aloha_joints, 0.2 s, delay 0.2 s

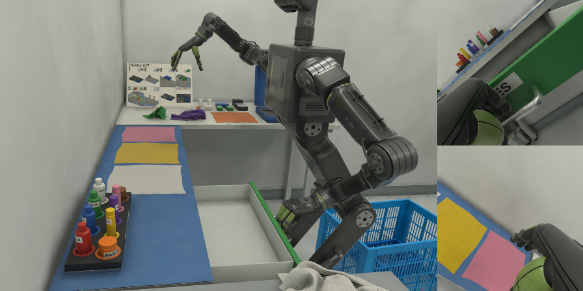R joints 44 88 -12 123 86 -87 33, 384 -378 1140, 0 0 -100, 100 0 0, 96, tips 15 -12 123, 21 106 124, 4 106 125, -13 107 122, -28 104 102. L joints -28 61 -74 115 -83 -76 124, 126 255 711, 42 2 -91, -91 1 -42, 0, tips 15 -43 122, 19 -56 126, 5 -53 126, -12 -58 122, -28 -59 110. Torso joints 434. Base. Camera 526 1208 1321, -17 -93 -32, -98 17 5
[-0.485, 1.066, -1.293, 2.006, -1.443, -1.322, 2.166, 0.00, 0.015, -0.043, 0.122, 0.019, -0.056, 0.126, 0.005, -0.053, 0.126, -0.012, -0.058, 0.122, -0.028, -0.059, 0.110, 0.762, 1.544, -0.202, 2.142, 1.503, -1.513, 0.577, 1.00, 0.015, -0.012, 0.123, 0.021, 0.106, 0.124, 0.004, 0.106, 0.125, -0.013, 0.107, 0.122, -0.028, 0.104, 0.102, 0.434, 0.000, 0.000, 0.000]

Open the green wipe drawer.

[-0.500, 1.065, -1.303, 2.007, -1.454, -1.332, 2.183, 0.00, 0.016, -0.049, 0.120, 0.019, -0.050, 0.124, 0.005, -0.050, 0.125, -0.012, -0.056, 0.122, -0.028, -0.058, 0.110, 0.759, 1.553, -0.203, 2.143, 1.508, -1.505, 0.577, 1.00, 0.015, -0.012, 0.123, 0.021, 0.106, 0.124, 0.004, 0.106, 0.125, -0.013, 0.107, 0.122, -0.028, 0.104, 0.102, 0.434, 0.000, 0.000, 0.000]
